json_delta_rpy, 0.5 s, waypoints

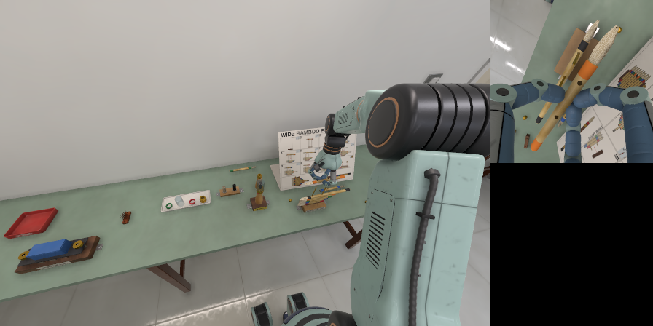R 412 -223 160, -17 0 -98, 98 -1 -17, 9, tips 0 -17 132, 8 7 130, -7 7 130. Base. Camera 54 192 698, 70 -16 -70, -22 -98 0

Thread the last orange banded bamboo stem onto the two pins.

{"arm": {"position": {"x": -12.9, "y": 4.2, "z": -18.4}, "rotation": {"roll": 0.4, "pitch": -0.4, "yaw": 0.3}, "grip": 0.00, "thumb": {"thumb_x": 0.0, "thumb_y": 4.2, "thumb_z": -2.2}, "index": {"index_x": -0.8, "index_y": -3.0, "index_z": -1.2}, "middle": {"middle_x": -0.4, "middle_y": -3.0, "middle_z": -0.5}}, "base": {"forward": -0.1, "left": 0.1, "turn_left": 0.0}}
